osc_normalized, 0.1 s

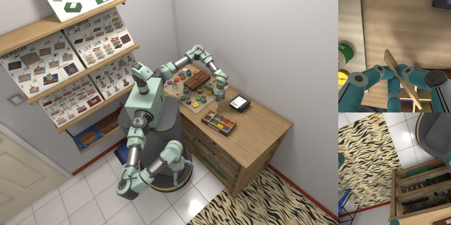R 298 -399 259, 0 0 -100, 0 100 0, 142, tips 0 -82 147, 71 41 147, -71 41 147. L 478 298 115, -8 3 -100, 100 -5 -8, 1, tips 0 11 147, 5 -5 146, -6 -5 145. Base. Camera 486 -814 1306, -24 60 -76, 97 21 -14

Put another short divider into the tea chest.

[0.000, 0.000, 0.000, 0.000, 0.000, 0.000, -1.00, 0.000, 0.000, 0.000, 0.000, 0.000, 0.000, 0.000, 0.000, 0.000, 0.030, -0.120, 0.003, -0.005, 0.011, -0.104, 0.98, 0.000, 0.000, 0.000, 0.000, 0.000, 0.000, 0.000, 0.000, 0.000, 0.000, 0.000, 0.000]
